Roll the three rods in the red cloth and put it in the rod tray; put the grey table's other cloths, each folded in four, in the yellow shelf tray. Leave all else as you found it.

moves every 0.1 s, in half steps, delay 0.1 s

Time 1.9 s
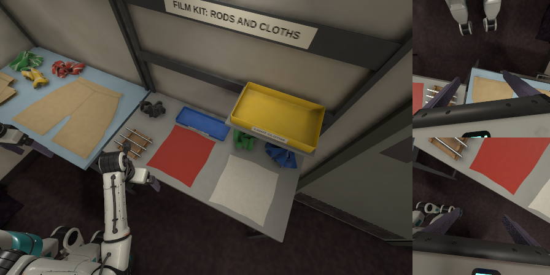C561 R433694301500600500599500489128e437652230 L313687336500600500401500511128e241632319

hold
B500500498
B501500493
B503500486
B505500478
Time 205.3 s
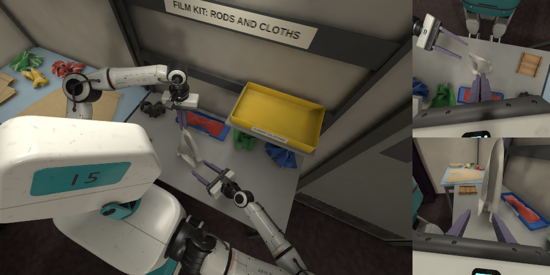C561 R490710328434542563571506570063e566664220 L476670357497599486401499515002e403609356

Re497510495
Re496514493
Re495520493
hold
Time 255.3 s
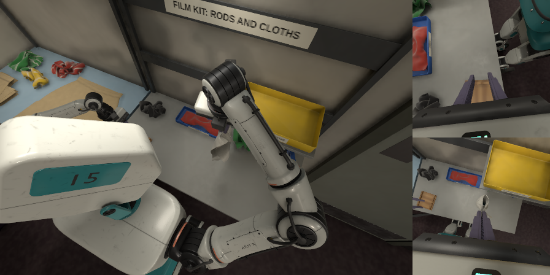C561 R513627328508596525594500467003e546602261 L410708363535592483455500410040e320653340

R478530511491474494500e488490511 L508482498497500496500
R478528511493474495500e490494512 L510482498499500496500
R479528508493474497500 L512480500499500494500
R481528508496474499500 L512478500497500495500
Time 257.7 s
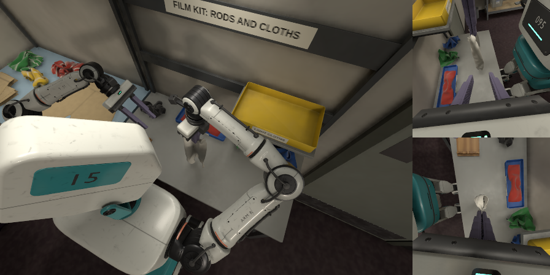C561 R489665340492599509564498577003e547617285 L442662360561573469455500411047e335635353

R491518504498486500500 L528472496497500495503
R491516504498486500500 L524478497497500495500
R493514504500486500500 L520482498
R493512504500488500500 L516486499499500496500
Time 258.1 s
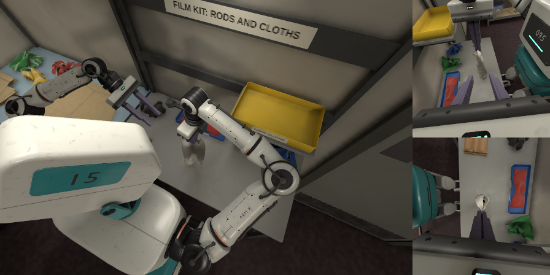C561 R486669341491599506555500584003e547618288 L449656359564569468455500411050e338632355

R495512503498490500500 L514486499499500496500
R493512504498490500500 L510490500
R495512503500490500500 L508494498500500498500
L506496499
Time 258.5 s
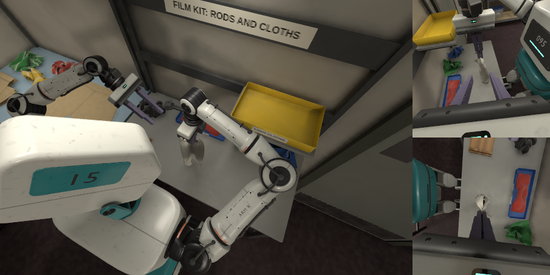C561 R485672341491599504547501588003e546620290 L452653359566568467455500411050e340631356

R498502500
hold
hold
hold
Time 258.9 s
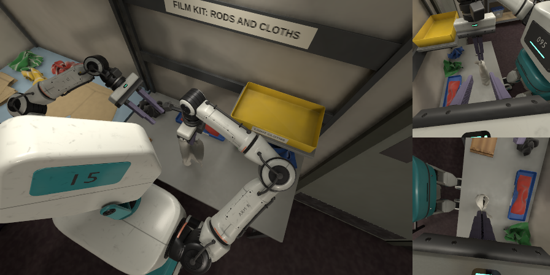C561 R484673342491599505545500589003e546621290 L453653359566567467455501411050e341631356

hold
hold
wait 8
L520512488
L540526478501498504500e522484508
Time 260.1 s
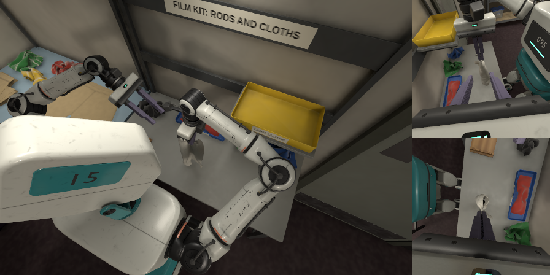C561 R484673342491599505545500589003e546621290 L453653359566567467455501411050e341631356

L550532474e531478510
L550530474501500504500
L548530476501500504500
R500500500 L546530476503500504500
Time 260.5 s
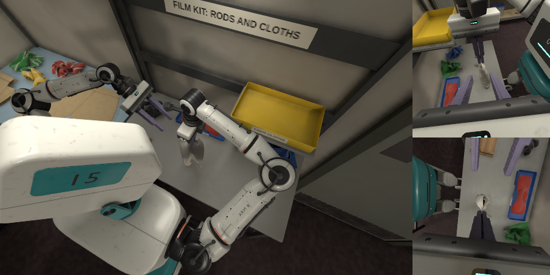C561 R484673342491599505545500589003e546621290 L462659353565569468455500410050e347627359

L537530480
L528528486500498500497
L524526487
L522526487
